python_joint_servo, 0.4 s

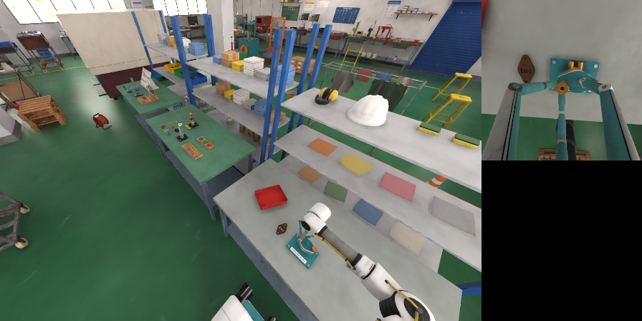R joints 85 17 -94 99 84 -85 -160, 548 46 985, 0 0 -100, -47 -88 0, 23, tips 0 -18 198, 16 9 199, -15 9 199. Torso joints 458. Base. Camera 38 53 1986, 50 50 -71, 71 -71 0
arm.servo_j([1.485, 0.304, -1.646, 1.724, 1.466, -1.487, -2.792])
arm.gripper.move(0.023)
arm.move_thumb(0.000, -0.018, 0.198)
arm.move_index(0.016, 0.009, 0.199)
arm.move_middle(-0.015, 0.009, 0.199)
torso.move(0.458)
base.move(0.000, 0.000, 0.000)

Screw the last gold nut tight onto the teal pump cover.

arm.servo_j([1.475, 0.303, -1.652, 1.718, 1.457, -1.478, -2.803])
arm.gripper.move(0.008)
arm.move_thumb(0.000, -0.009, 0.196)
arm.move_index(0.004, 0.003, 0.195)
arm.move_middle(-0.002, 0.001, 0.195)
